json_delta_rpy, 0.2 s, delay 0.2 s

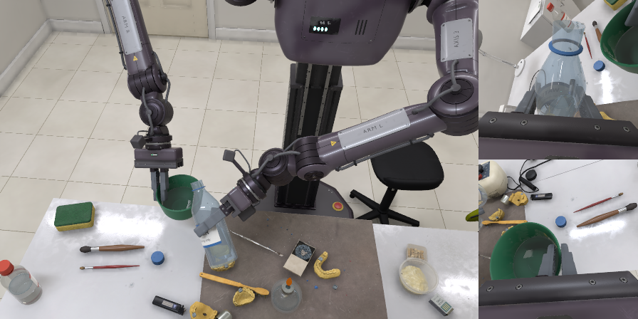R 379 -400 121, 65 8 -76, -8 -98 -17, 9. L 495 -269 178, 51 -72 -46, -66 1 -75, 57. Camera 939 -147 913, -66 -6 -75, -10 100 0

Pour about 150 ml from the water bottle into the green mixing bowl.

{"right": {"position": {"x": -0.1, "y": -2.6, "z": -19.8}, "grip": 0.06}, "left": {"position": {"x": -0.2, "y": -0.5, "z": 0.8}, "rotation": {"roll": -1.2, "pitch": 2.2, "yaw": 0.0}, "grip": 0.48}}
